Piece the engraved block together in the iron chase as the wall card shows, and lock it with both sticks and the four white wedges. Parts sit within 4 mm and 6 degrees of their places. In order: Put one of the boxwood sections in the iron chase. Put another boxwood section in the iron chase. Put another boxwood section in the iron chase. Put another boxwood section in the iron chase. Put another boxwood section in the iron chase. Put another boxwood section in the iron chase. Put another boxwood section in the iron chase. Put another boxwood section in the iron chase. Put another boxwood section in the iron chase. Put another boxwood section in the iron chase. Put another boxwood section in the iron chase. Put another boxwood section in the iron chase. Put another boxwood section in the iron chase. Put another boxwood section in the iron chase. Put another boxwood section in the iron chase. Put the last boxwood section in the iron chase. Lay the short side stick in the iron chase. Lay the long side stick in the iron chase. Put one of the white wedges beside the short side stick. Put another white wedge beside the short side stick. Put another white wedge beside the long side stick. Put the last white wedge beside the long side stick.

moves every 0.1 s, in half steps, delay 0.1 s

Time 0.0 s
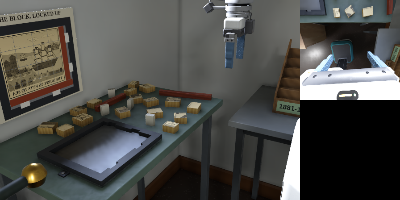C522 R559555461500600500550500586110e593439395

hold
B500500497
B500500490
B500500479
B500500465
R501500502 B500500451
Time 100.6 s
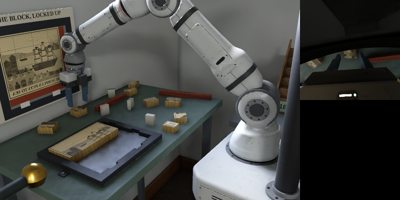C522 R426604510493600505563500578060e509509472

R500532500500500500500
R500524500
R500512500
hold
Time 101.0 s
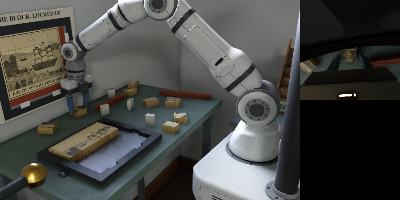C522 R426610510493600506563500577060e508511473

hold
hold
R502500499500500500476
hold
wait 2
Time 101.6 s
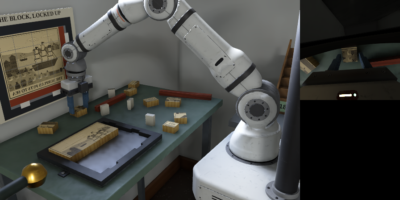C522 R426610510493600506563500577052e507511473

hold
hold
R500488500
R500470500
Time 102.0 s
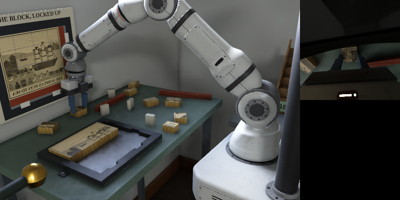C522 R426610510493600506563500577045e507511473

R500448496500498500500
R503430490500496500500
R507428474499486498500
R515440449499472498500
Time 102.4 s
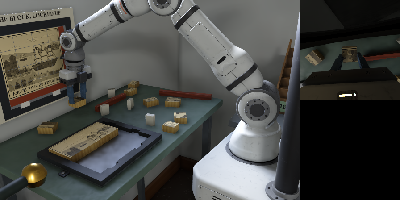C522 R426598508493600506561500579045e510508471

R523462423499460498500
R530482403499450498500
R532496392499442496500
R533500387499438496500
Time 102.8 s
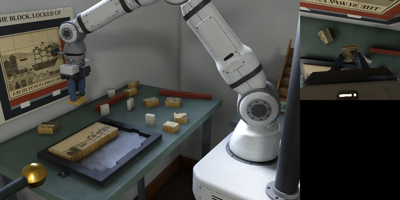C522 R431591491493600503533499594045e518500464

R533500387499438498500
R535500387497440499500
R535500387497440499500
R533500387497438499500
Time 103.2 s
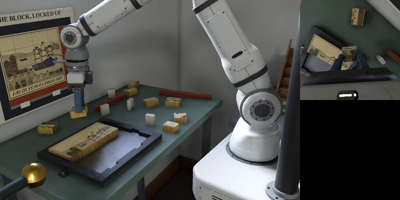C522 R438591466494600500487500599045e525494454

R535500387498438501500
R535502387498440501500
R533510389498440501500
R531520394496442501500
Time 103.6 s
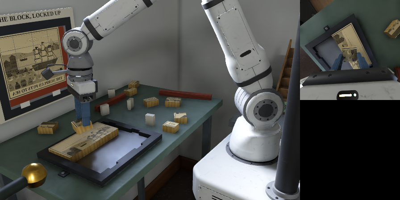C522 R445592442494600496445500583045e531490446

R528528409496450501500
R521530430499462503500
R513530455499476503500
R507522478498488501500
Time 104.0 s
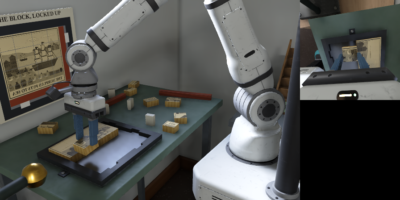C522 R451598424495600494420499560045e533490440

R504514492
R499506498
R500502500500500500500
hold
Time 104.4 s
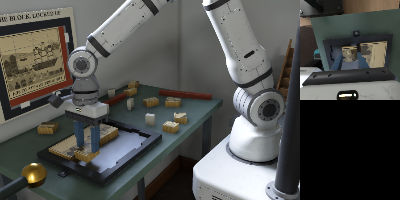C522 R451601422495600493418500557045e531491438

hold
hold
R498508501489500506500
R498516501481500513500
R501522502487500511500
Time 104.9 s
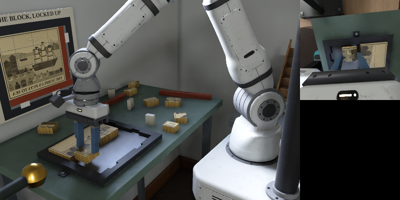C522 R451602422492599488418500557045e532490439

R500524500495500504500
R499522496
R499514496
R499508496
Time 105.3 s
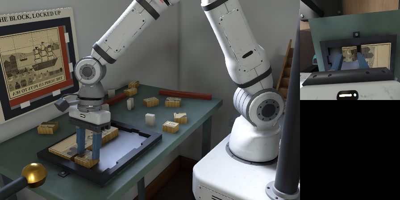C522 R451607422489598484418500557045e531491440

hold
hold
R500500500
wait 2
R500502500500500500510
R500502500500500500505
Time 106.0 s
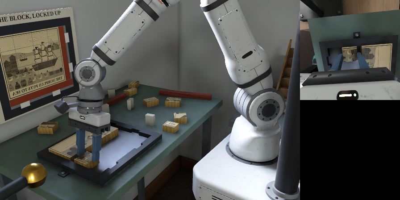C522 R451608421489598484418500557045e530491440

hold
R500498500
hold
hold
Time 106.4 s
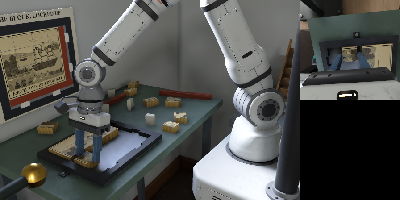C522 R451608421489598484418500557050e530491440

R500498500504502505500
R500496500509504512500
R498494501511504517500
R496494501511504517500
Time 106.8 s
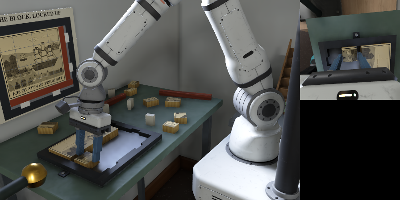C522 R451607421485598487419495558050e531491439

R493496503509502514500
R488498509
R485500510
R486500509
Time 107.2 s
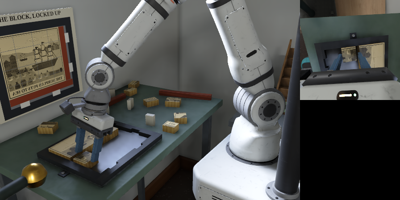C522 R449606422475597493421484559050e534489438

R492500507
R495500504
R496500501
hold
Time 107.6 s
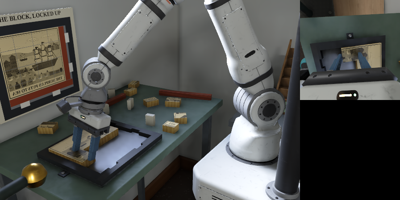C522 R447607424475597493421484559050e533490439

hold
R500498500501502502521
R502494499
R504482499500500500500
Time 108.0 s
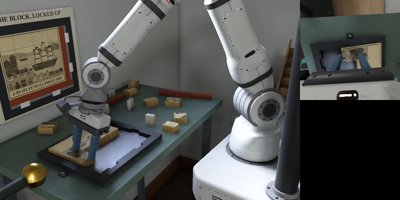C522 R447606424475597494421484559050e533490439

R506472504
R514460520502498499500
R527450539501496497500
R545454564502492495500
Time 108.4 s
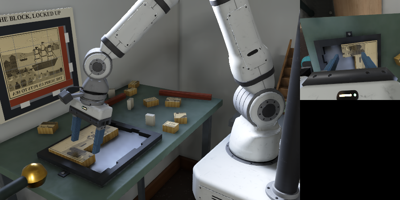C522 R449600427476597494421484558072e537488440

R560468586504490494500
R569484600504490494500
R575494604505490492500
R577500608505490492500
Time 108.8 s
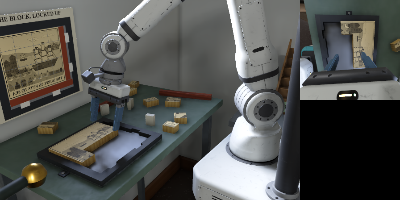C522 R462593445480598495416486552072e550484445

R577502608505490492500
R577500608504488492500
R575500609505488492500
R575502609505490492500
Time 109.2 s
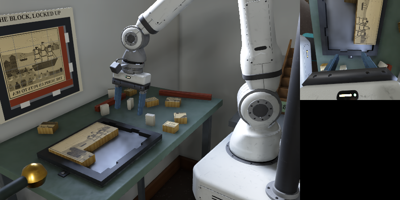C522 R479593468485599496411489545072e560482449

R575502609505490492500
R575500609505488492500
R577500608504488492500
R575502609504488492500
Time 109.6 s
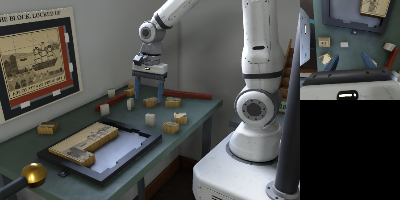C522 R495593492491600497407493537072e565482451

R575506609505488490500
R571512606505490490500
R567516599504490492500
R555522580504492492500
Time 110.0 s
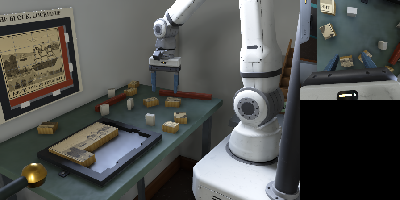C522 R511595514497600499404497529072e563482456

R539522560502494495500
R521518535
R510514515501498497500
hold
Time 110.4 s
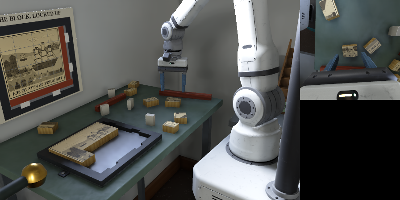C522 R518599525499600499403500525072e561483464

R500504500502500499500
hold
hold
hold
R500514500
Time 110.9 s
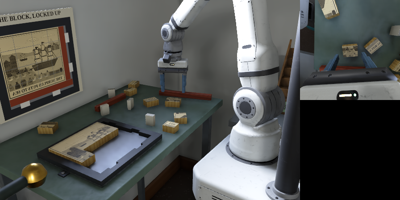C522 R518600525500600500403500525072e560484464

R501528502
R499534503
R500534500
R500530500
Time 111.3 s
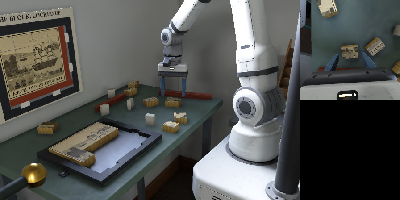C522 R518605525500600500403500525072e558485467

R500524500
R500512500
R500504500
hold
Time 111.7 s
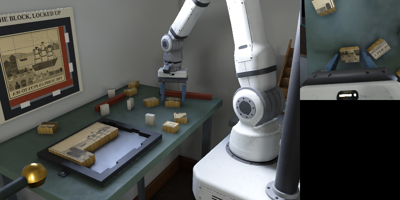C522 R518610525500600500403500525072e556486470

hold
R500500500500500500476
hold
hold
hold
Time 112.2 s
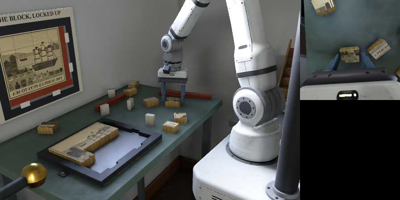C522 R518610525500600500403500525060e556486470

hold
hold
R500488500
R500470500
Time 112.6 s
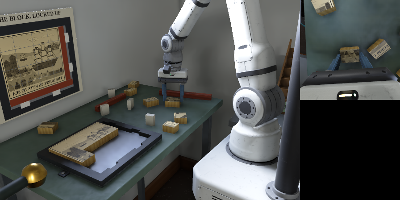C522 R518610525500600500403500525057e556486470

R499446496500502500500
R495426491500504500500
R485424476500514500500
R471438455500528500500
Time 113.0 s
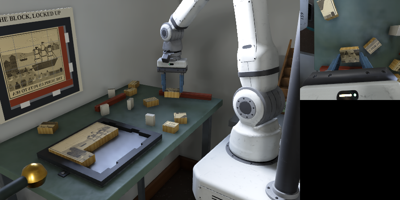C522 R517597524500600500404500528057e561484464

R454460434500542500500
R443482415498552501500
R437496404498560501500
R433502399498562501500
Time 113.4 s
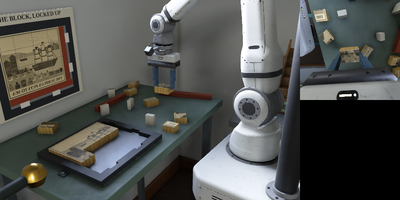C522 R507590509500600500418500558057e565482455

R432502397498562501500
R430500398498564501500
R431500400500564500500
R431502400500564500500
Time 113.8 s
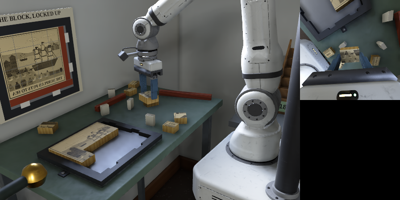C522 R492590487500600501453500589057e563482451

R430502398498564501500
R430500398499564503500
R430502398499562503500
R430506398498562501500
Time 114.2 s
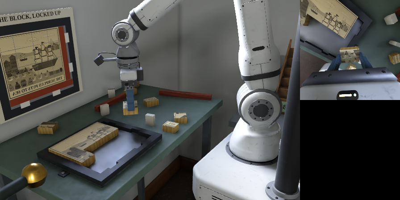C522 R477590465500600501499499600057e557483449

R431514402498562501500
R435524405498562501500
R443532417499554503500
R455538436499540503500
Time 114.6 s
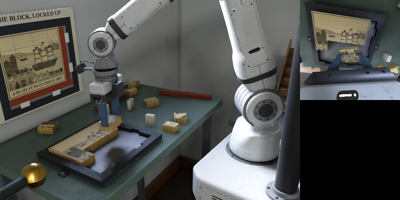C522 R463593444500600500543499590057e544485446

R469534458498526501500
R484526480
R493516494500504500500
R499508498
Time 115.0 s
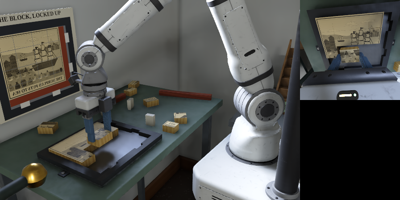C522 R457600436500600500557500582057e535489442

R500504500
hold
hold
hold
R501512497
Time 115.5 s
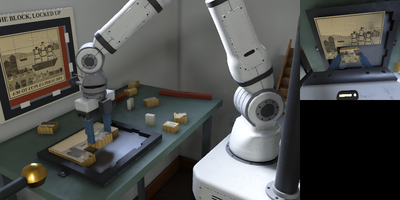C522 R457601436500600500557500582057e534489442

R502524495
R500528496
R500526500
R499522503
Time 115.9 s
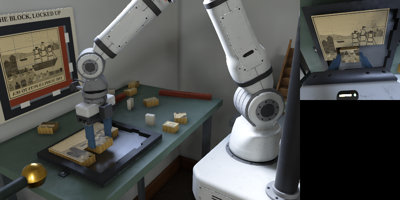C522 R458605436500600500557500582057e532490442

R497514503
R496508501499500503500
R496504501
R498502501500500500500
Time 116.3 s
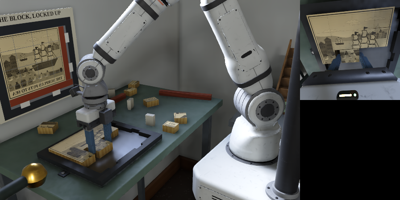C522 R457608436500600500557500582057e530491442

hold
hold
R500500500
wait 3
R500500500500500500510
R500500500500500500505
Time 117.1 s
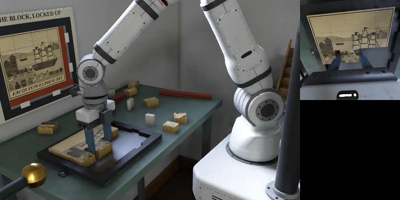C522 R457608436500600500557500582057e530491442

hold
hold
hold
hold
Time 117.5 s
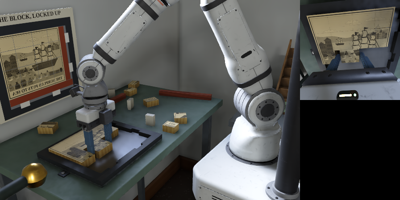C522 R457609436500600500557500582062e530491442

R500498500496500501500
R500496500491500505500
R500494500486500509500
R499494496485500512500
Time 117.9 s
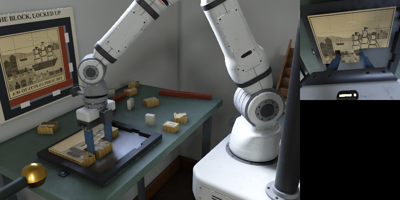C522 R457608436498600497557504582062e531491442

R495496493486500509500
R491498488
R489500487
R491500486
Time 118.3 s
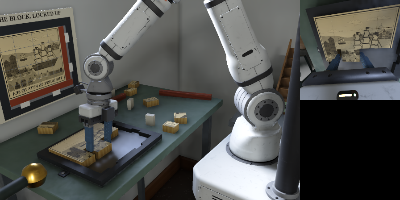C522 R456607435492599488557514581062e533490444

R494498489
R495498493
hold
hold
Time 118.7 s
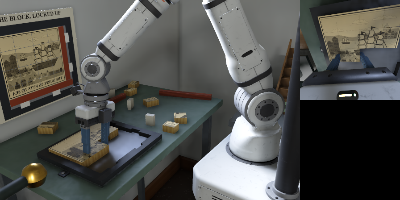C522 R454607433492599488557514581063e532490443

R500498500
R501494502
R501486504
R498478505
